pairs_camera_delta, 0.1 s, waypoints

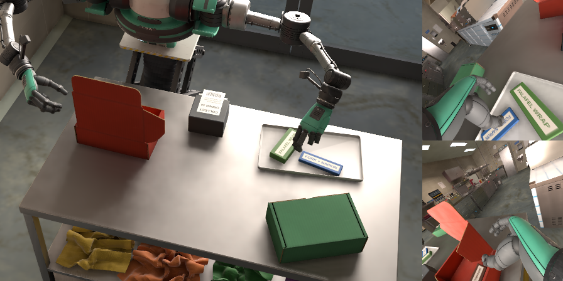R -470 -128 1872, 88 41 26, -14 72 -68, 53, tips 15 13 124, 24 81 126, 6 81 125, -9 40 66, -21 40 60. L 294 0 1894, -5 68 73, 60 -56 56, 59, tips 16 -9 125, 24 -83 126, 7 -84 125, -10 -40 66, -21 -39 59. Base. Camera 1474, 5 -68 -73

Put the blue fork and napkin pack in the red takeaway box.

R: position x=+0 y=+1 z=+0 rotation rx=-0.4 ry=-0.1 rz=-0.4 grip=+1 thumb thumb_x=+0 thumb_y=+0 thumb_z=+0 index index_x=+0 index_y=+0 index_z=+0 middle middle_x=+0 middle_y=+1 middle_z=-1 little little_x=+0 little_y=+0 little_z=+0 | L: position x=+68 y=+11 z=+0 rotation rx=+0.5 ry=-6.9 rz=-8.2 grip=+1 thumb thumb_x=+0 thumb_y=+1 thumb_z=+0 index index_x=+0 index_y=+0 index_z=+0 middle middle_x=+0 middle_y=+0 middle_z=+0 ring ring_x=+0 ring_y=+0 ring_z=+0 little little_x=+0 little_y=+0 little_z=+0 | base forward=+0 left=+0 turn_left=+0.0
